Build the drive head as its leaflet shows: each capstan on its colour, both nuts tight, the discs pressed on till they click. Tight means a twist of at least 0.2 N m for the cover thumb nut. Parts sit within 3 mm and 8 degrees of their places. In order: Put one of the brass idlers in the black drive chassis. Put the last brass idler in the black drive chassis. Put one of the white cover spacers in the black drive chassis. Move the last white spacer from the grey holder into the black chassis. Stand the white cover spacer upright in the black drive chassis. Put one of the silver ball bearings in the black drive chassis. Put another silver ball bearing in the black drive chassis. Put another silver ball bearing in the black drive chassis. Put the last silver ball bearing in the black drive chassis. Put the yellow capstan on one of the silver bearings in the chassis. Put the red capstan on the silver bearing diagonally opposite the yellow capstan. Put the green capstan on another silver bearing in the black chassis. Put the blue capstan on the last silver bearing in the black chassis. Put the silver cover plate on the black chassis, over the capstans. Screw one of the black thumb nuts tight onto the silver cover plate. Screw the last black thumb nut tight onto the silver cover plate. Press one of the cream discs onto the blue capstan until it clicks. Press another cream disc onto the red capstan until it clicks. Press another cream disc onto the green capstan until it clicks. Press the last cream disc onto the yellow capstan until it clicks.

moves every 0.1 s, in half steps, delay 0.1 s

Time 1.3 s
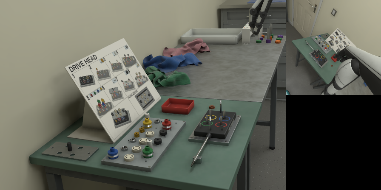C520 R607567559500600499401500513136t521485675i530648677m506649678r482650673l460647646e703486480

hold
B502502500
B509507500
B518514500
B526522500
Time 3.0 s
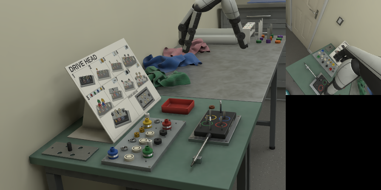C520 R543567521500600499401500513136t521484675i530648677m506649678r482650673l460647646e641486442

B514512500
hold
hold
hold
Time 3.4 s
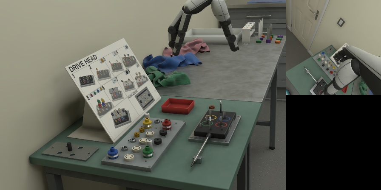C520 R538567517500600500401500513136t521484675i530648677m506649678r482650673l460647646e634486437

hold
hold
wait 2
Rm500498500
Ri497500500m500479499r500489502l500498501
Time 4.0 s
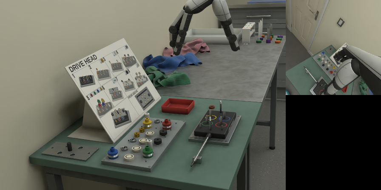C520 R538567517500600499401500513136t521484675i530648677m506649678r482650673l460647646e634486438

Ri494500500m500443482r500447494l502472509
Ri493500499m502424449r502412457l508428497
Ri495500499m503441434r504427428l510413459
Rm503473450r502466437l507444433
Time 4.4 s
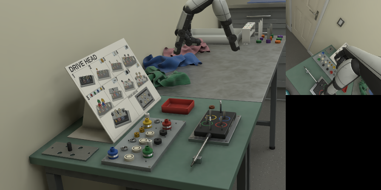C520 R538567517500600499401500514106t521484675i523648676m507576642r484572647l466591651e634486438

Rr501495465l502482449
R500500500m500499493r501500489l500503478
Rm500500498r500501495l500502494
R498500501t500504501i500489502r500501497l501501496
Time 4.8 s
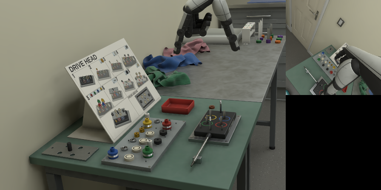C520 R538567517500600499401500513099t521484675i522648676m509562606r486557596l469555588e634486437

R495502503t500509501i500483502
R490504506t500512501i500483501r500500499
R484508512t500513500i500487500
R474512519t499512500i499487500l500500499
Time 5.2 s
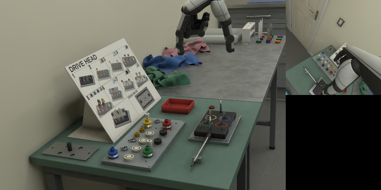C520 R536568518500600499401500513079t522495677i522630678m509562606r486557594l470556585e633486439

R464516525t499513500i499486500
R455520530501502502500t500513500i500487496
R447522536t500512500i500488488
R438524541501502502500t501510500i502488480
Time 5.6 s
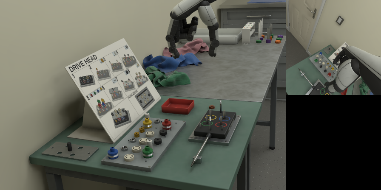C520 R528572524500600499401500514054t521512677i521611675m509562606r486557594l470556585e627485447

R432526545t500509495i502489484
R427526549501502502500t500510488i502490491
R425526550t500510484i501490498
R423528551504502502500t500505490i501495500
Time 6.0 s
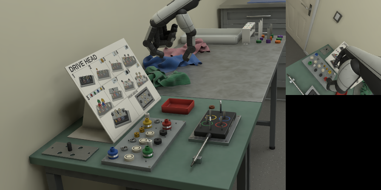C520 R512578534501600498401501515033t522525668i524597657m509562605r486557594l470556585e615485461

R427528549t502507489i501496500
R432524545502502503500t502510493i500498500
R440524540502504503500t502510495
R447522536t501508499
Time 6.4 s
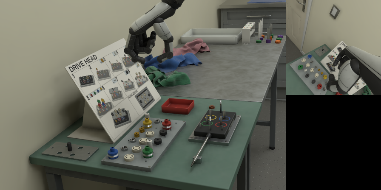C520 R497584544502600498401502516019t523536655i525592657m509562605r486557594l470556585e601489474

R455520530t500499499i501496499m500500499
R466518524t500496500i500499500m500500501
R475514516t500502500m500500501
R483510511t501507499i501496498m500500499r500500498l501500498
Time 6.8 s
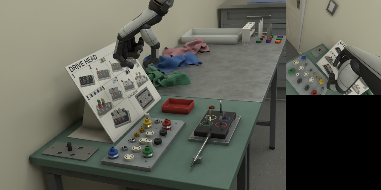C520 R487589551501600499402501517017t524537654i525590656m509562605r486557594l470556585e593494482

R492504505t501504500i500501500m500500499r500500499l501500500
R498502501t500501500m500501500r500500501
Rm500500501
hold
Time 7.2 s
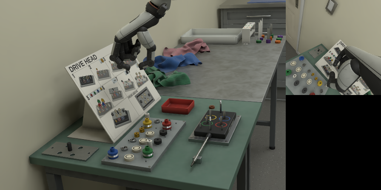C520 R485590552500600499402500517013t525542654i525591656m509562605r486557593l470556584e590495484

hold
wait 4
R503496498
hold
hold
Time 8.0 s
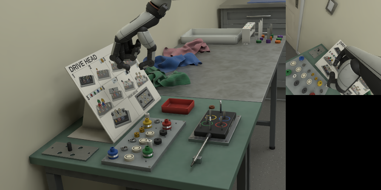C520 R485590552500600500402500517013t524542654i525591657m509562605r486557594l470556585e591495484

hold
R503500498
R503506498e502506499
R502516499e502518499
R502528499e502532499
R502540499e502540499
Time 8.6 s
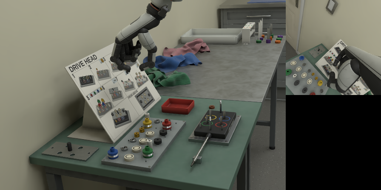C520 R486592552500600500402500518013t524542654i525591657m509562605r486557594l470556585e591497483

R502548499e500542500
R502548499e498540501
R502540499e500538500
R502534499e501538497
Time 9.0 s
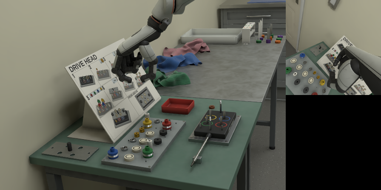C520 R486603552500600500402500518013t524542654i525591657m509562605r486557594l470556585e590506484

R502536499e501540497
R501540497e501540497
R501538497e501540497
R502538499e502540499
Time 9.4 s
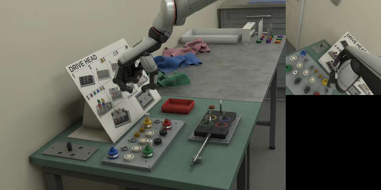C520 R485611552500600500402500518013t524542654i525591657m509562605r486557594l470556585e590514484

R502536499e502540499
R502538499e502540499
R502538499e502540499
R502536499e502538499
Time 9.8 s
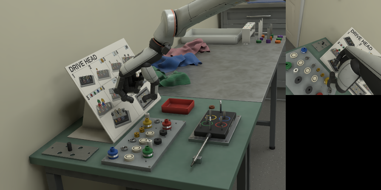C520 R485620552500600500402500518013t524542654i525591657m509562605r486557594l470556585e590523484

R503536498e502538499
R503536498e502538499
R502538499e502540499
R502536499e502542499
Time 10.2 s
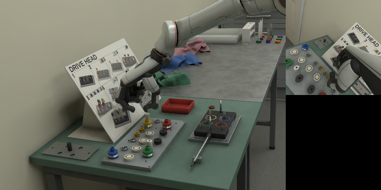C520 R486629552500600500402500517013t524542654i525591657m509562605r486557594l470556585e590532484

R502526499e502540496
R502514499e502526496
hold
hold
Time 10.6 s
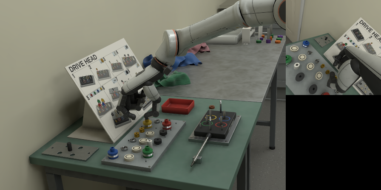C520 R486635552500600500402500517013t524542654i525591657m509562605r486557594l470556585e591540483

hold
hold
hold
R502500499
R502504496
